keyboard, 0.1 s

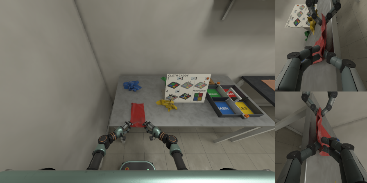R 58 764 296, -73 29 62, 0 -91 42, 0, tips 0 -8 144, 12 8 145, -12 7 145. L -56 764 295, 73 28 62, 0 91 -42, 1, tips 0 9 144, 12 -10 145, -12 -8 145. Base. Head 0 49. Camera 1610, 0 75 66, 100 0 0

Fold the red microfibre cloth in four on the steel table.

R> r14 w1 k3 L> r13 w1 k2 x1
